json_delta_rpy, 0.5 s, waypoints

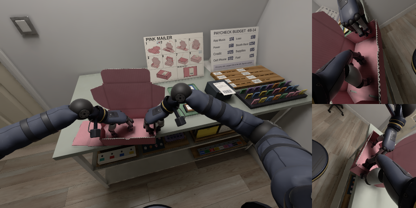R 443 -80 845, -1 -7 -100, 15 99 -7, 3, tips 15 42 123, 24 61 124, 6 61 124, -10 40 60, -21 40 55. L 490 70 817, 1 1 -100, -30 95 0, 52, tips 15 -14 124, 24 -80 125, 6 -81 125, -10 -40 66, -22 -39 59. Base. Head -12 45. Camera 127 -18 1331, 70 -14 -70, -20 -98 0

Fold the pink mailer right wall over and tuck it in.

{"right": {"position": {"x": 2.3, "y": 1.6, "z": -23.8}, "rotation": {"roll": -2.4, "pitch": 0.5, "yaw": 0.0}, "grip": 0.00, "thumb": {"thumb_x": 1.9, "thumb_y": 12.8, "thumb_z": -4.6}, "index": {"index_x": -0.5, "index_y": -4.3, "index_z": -1.2}, "middle": {"middle_x": 0.2, "middle_y": -3.5, "middle_z": -1.5}, "ring": {"ring_x": 0.0, "ring_y": 1.0, "ring_z": -3.0}, "little": {"little_x": -0.4, "little_y": 1.1, "little_z": -2.7}}, "left": {"position": {"x": -5.7, "y": 7.7, "z": -21.8}, "rotation": {"roll": 3.4, "pitch": 1.7, "yaw": -0.6}, "grip": 0.39, "thumb": {"thumb_x": 0.2, "thumb_y": 0.6, "thumb_z": 0.3}, "index": {"index_x": 0.4, "index_y": 11.3, "index_z": 0.3}, "middle": {"middle_x": 0.7, "middle_y": -1.5, "middle_z": 1.2}, "ring": {"ring_x": -0.1, "ring_y": -0.3, "ring_z": -0.4}, "little": {"little_x": 0.2, "little_y": 0.0, "little_z": -0.2}}}
